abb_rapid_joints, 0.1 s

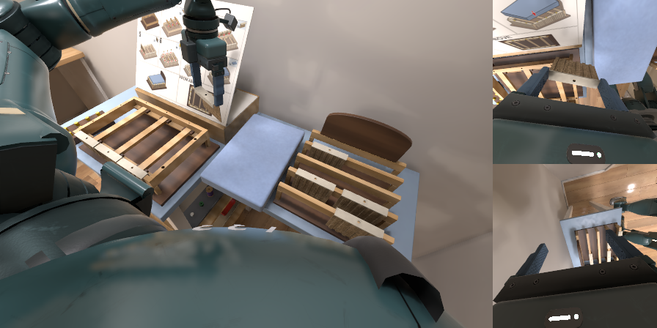R joints 134 25 -130 58 131 -97 -69, 548 -258 350, 0 0 -100, -100 0 0, 110. L joints 104 66 -92 101 100 -105 15, 422 353 199, -9 2 -100, -36 -93 1, 93. Torso joints 364. Base. Head 31 52. Camera 94 39 465, 53 32 -78, 52 -85 0
T_ROB_R: MoveAbsJ [133.7,25.4,-130.5,57.9,131.3,-97.2,-69.3], vmax, fine, tool0;
T_ROB_R: g_MoveTo 110.0;
T_ROB_L: MoveAbsJ [104.2,66.1,-92.0,101.2,100.0,-104.6,14.9], vmax, fine, tool0;
T_ROB_L: g_MoveTo 93.1;
Set_torso [363.9];
Set_base [0.0,0.0,0.0];
Set_head [31.4,51.6];

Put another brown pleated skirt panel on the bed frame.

T_ROB_L: MoveAbsJ [103.0,70.9,-92.1,97.6,97.8,-104.0,21.1], vmax, fine, tool0;
T_ROB_L: g_MoveTo 83.1;
Set_base [0.0,0.1,0.0];
